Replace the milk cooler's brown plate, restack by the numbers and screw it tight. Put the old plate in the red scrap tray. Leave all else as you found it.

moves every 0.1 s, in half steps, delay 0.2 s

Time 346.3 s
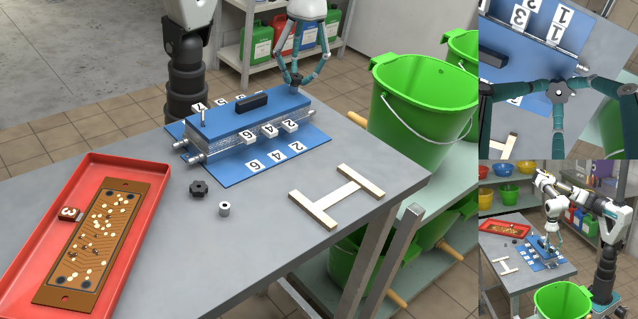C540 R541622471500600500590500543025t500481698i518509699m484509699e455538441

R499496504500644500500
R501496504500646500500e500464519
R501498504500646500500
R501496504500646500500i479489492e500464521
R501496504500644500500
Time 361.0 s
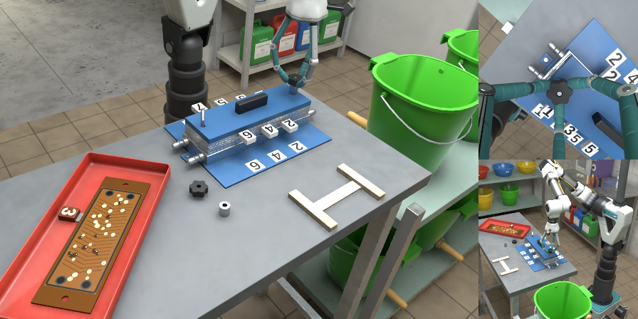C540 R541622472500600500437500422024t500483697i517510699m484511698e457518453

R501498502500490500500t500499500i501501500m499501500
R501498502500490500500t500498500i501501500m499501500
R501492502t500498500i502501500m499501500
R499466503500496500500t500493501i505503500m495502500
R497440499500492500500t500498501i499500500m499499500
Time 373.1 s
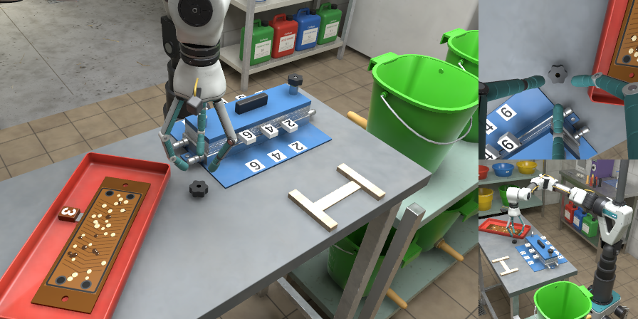C540 R491631403500600501414499550042t500472699i523514699m476514700e407561440

R499506503
hold
hold
hold
R503516503
R503536501t500502500i498499500m503498500
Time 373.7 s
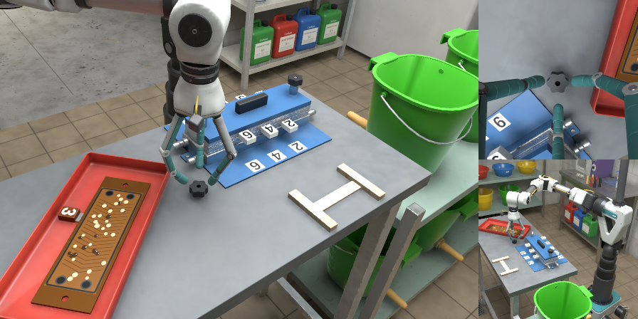C540 R491636402500600500413500549042t500472699i523514699m476514700e407563440

R503548501t500507500i493496500m507496500
R501546502t500511500i490494500m510494500
R501530502t500511500i491495500m509495500
R501516504t500501500i497498499m504498499
Rt500506497i488493495m513493495
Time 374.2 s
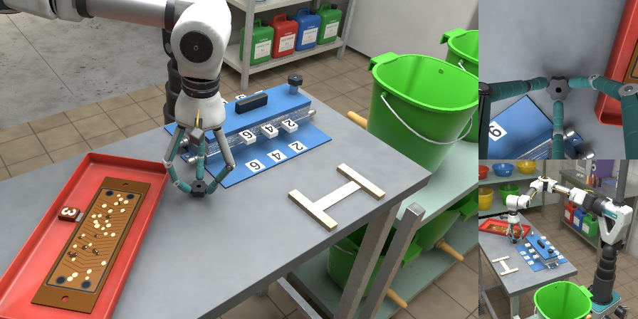C540 R492643402500600500413499549029t500479699i518510699m482511700e408565439

Rt500513494i479488490m521487490
Rt500517494i476487490m523487490
Ri477488491
Rt500516495
hold
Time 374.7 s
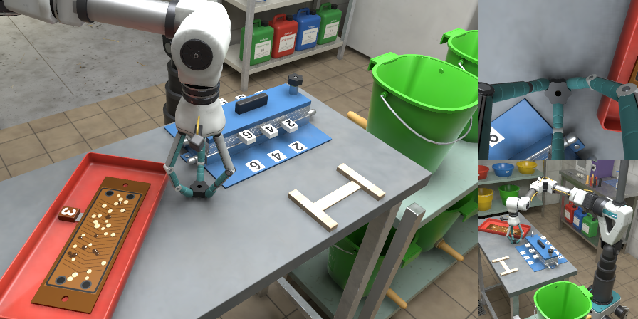C540 R492645402500600500413500549025t500481698i517509699m484509699e408565439

R499486503
R499466503
R499442504e495482506
R500422506
R500412513
R500410521
R501414535500492500500
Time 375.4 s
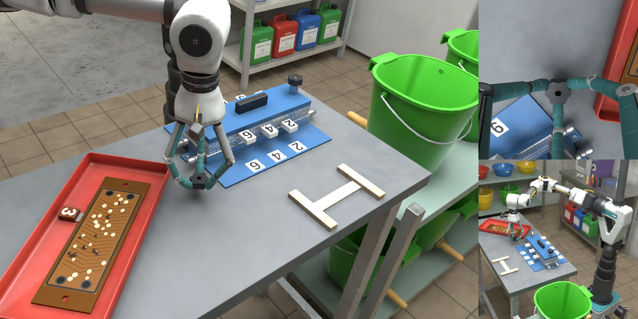C540 R492638402500600500413500549025t500481698i517509699m484509699e408563440

R500416552500480500500
R497424572500468500500
R498432593500460500500e479484513
R497444610500454500500
R498450620500452500500
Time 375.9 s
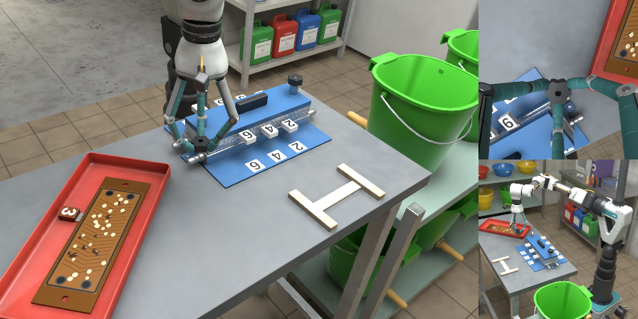C540 R492621409500600500409500541025t500481698i517509699m484509699e406559441

R497470610501456502500
R497498585503468501500
R498518555503480501500
hold
hold
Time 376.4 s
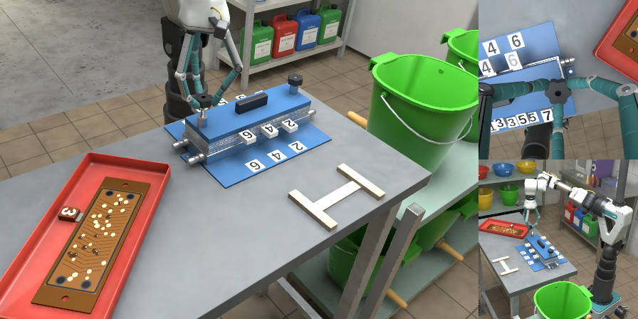C540 R491613430500600499401500512025t500481698i517509699m484509699e402557443

Ri477489491
hold
hold
R499500503
R497504503
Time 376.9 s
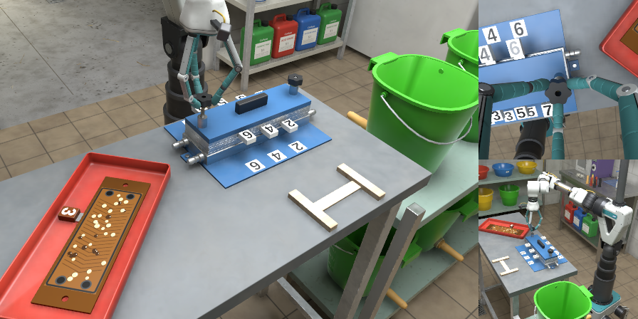C540 R491616434500600500400500508025t500481698i517509699m484509699e402558443

R497508503
R499510503
R499510503
R499510504
R499512504
